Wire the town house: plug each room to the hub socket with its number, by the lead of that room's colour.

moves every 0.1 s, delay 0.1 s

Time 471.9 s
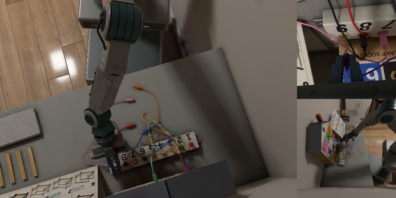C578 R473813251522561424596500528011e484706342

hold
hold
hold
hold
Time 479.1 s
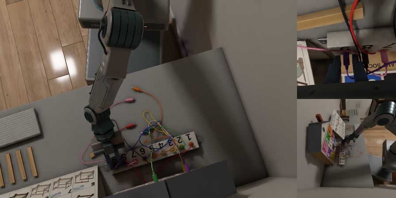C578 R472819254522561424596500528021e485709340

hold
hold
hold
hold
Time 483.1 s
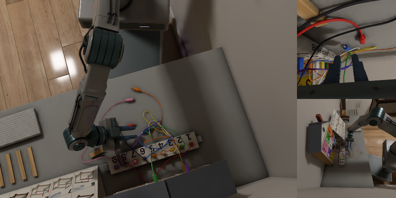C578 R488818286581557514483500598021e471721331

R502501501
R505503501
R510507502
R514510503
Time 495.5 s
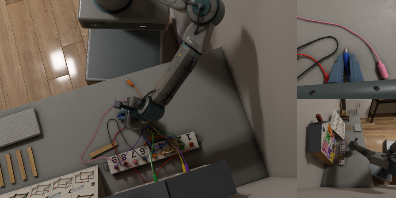C578 R474827302450586505510500599011e544737367

hold
hold
hold
R499496500
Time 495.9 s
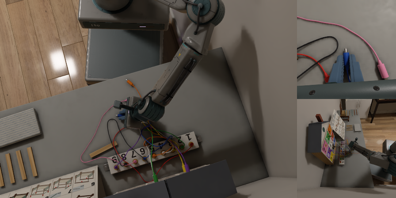C578 R474827302450586505510500599011e544737367

R499491500
R499483499500497498500
R500475498499493497500
R499466496498487495500
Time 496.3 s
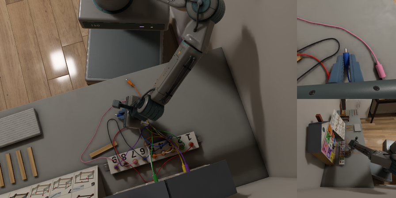C578 R474820302452588502506500600011e543731369

R498460494497480493500
R497457489497472491500
R497459486496466491500
R497467481496462492500
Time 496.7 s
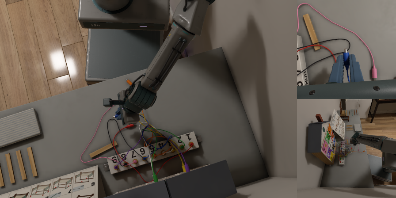C578 R473802297468592480463508593011e531706374

R498477477496460494500
R500488470497460497500e440462489
R502496467496461500500
R502501465496462502500
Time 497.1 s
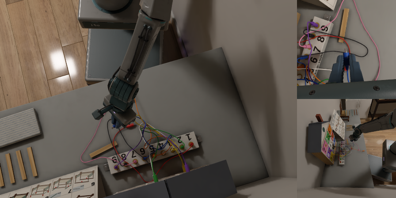C578 R473798286485592465424512564011e507688371

R501503466496462503500
R500504468496462505500
R500505469495462506500
R500505469495464506500
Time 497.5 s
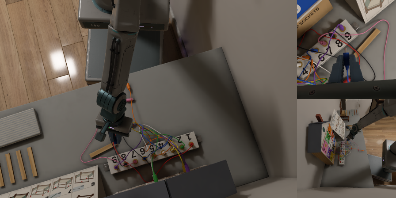C578 R473799273501590456402509515011e485686362

R500505468495467506500
R504505466496473506500
R507504464496480504500
R510503463498488502500
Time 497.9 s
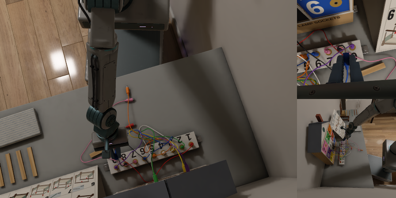C578 R474801259513588454403501476011e474692353

R510501463499495501500e511522479
R510500467e515520482
R509500474e512517486
R505500482499500500500e507512490
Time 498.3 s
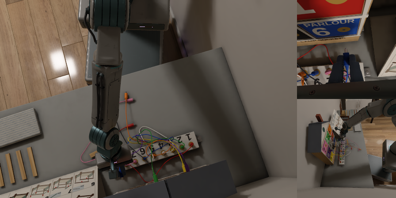C578 R478802245514588454404500472011e478700345

R504499488
R502499494
hold
hold
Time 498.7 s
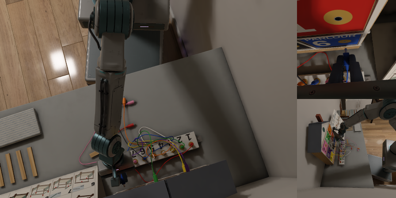C578 R479801242514587453404500472011e479702344

hold
hold
hold
hold
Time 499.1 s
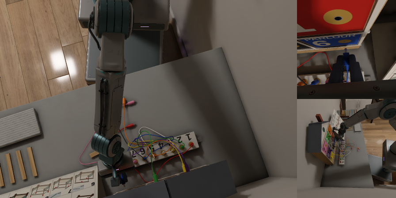C578 R479801242514587453404500472011e479702344

hold
hold
hold
hold
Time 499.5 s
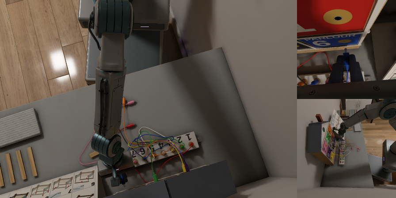C578 R479801242514587453404500472011e479702344

R501500498
R501500496
R502501494
R503500492
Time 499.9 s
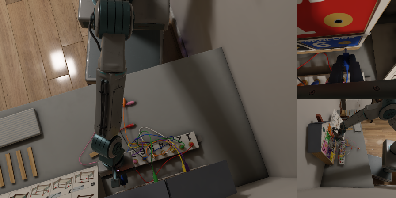C578 R480802240514587453404500472011e479703343

R504500490
R504499489
R504500488
R505500484
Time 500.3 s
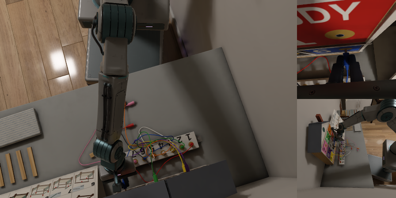C578 R480802238514588454404500472011e481706341

R505500484
R504500486498500500500
R502500491
R501500496
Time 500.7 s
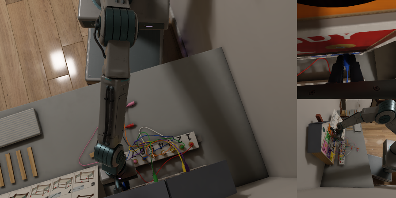C578 R481802236514589456404500472011e482708339

R500500500
R499500503
R499500504
hold
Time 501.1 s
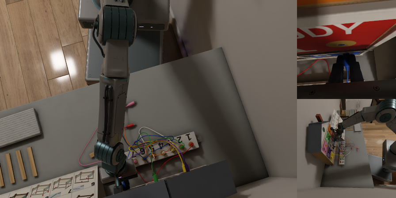C578 R481802236514587453404500472011e481706341

hold
hold
R500500502501500500510
hold
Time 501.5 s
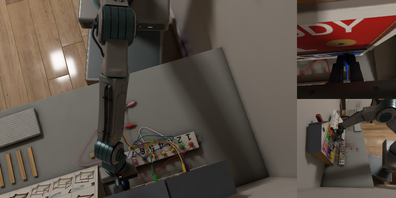C578 R481802236514587453404500472011e481706341

R500500501
hold
hold
hold
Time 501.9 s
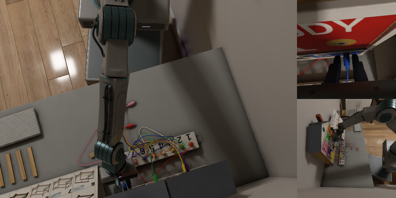C578 R481802237514587453404500472021e481706341

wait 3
R499496502
R498492505
R497485510500498500500
R497481515500496500500
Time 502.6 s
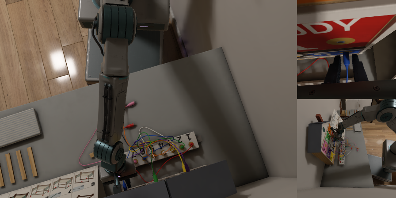C578 R480799238514587453404500472021e480704343

R497479523499490500500
R497481532498483500503
R497487539498474501500
R498492544497466501500
